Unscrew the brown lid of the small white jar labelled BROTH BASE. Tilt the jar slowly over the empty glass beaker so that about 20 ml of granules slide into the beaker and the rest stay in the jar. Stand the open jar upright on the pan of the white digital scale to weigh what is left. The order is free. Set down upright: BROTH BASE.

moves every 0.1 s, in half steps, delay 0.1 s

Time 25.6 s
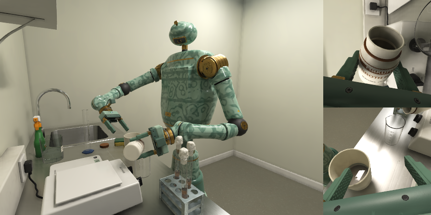C509 R448563464566561456456484412102e432512555 L473563405408523469527596491061e592551447

R539496455494524471500 L501500503488500501500
R539496456494524471504 L501498503490500502500e495504520
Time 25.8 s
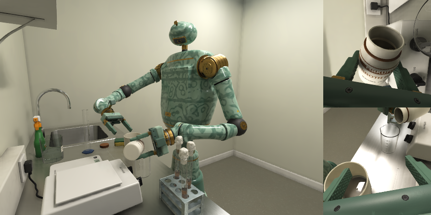C509 R453563459568553449447487416105e435516555 L473563405408521468526596487061e592552449

R539494456494524471500 L501498503490500502500
R535494459495524473500 L501498503493500501500
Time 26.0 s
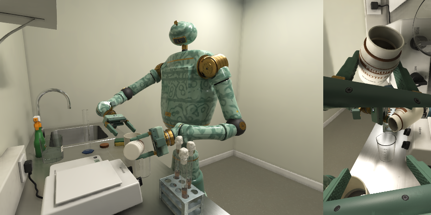C509 R457562454568545442439492421109e437520554 L473563405407519467525595484061e591552450

R530496466495520478500 L499500502495500502500e497504510
R521498475497516483500 Le495504511
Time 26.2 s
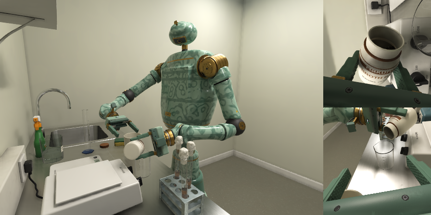C509 R460562450567537436432497427109e440524554 L473563406407518467525595481061e591552451

R511498487498508490500 L500498500497500501500
L502498501
